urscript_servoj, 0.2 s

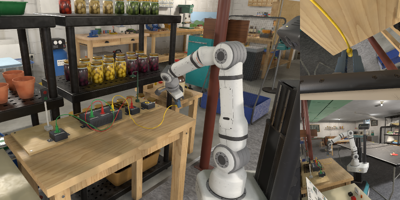R joints 55 6 114 -33 57 -59, 232 -425 88, -30 -37 -88, 41 -88 23, 11. Torso joints 289. Base. Camera 406 851 592, -1 -94 -35, -100 0 3
servoj([0.9604, 0.0980, 1.9891, -0.5833, 0.9916, -1.0366])
rq_move(228)
set_torso([0.289])
set_base([0.000, 0.000, 0.0000])

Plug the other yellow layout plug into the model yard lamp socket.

servoj([0.9896, 0.1156, 1.9225, -0.4662, 0.9634, -1.0106])
rq_move(254)
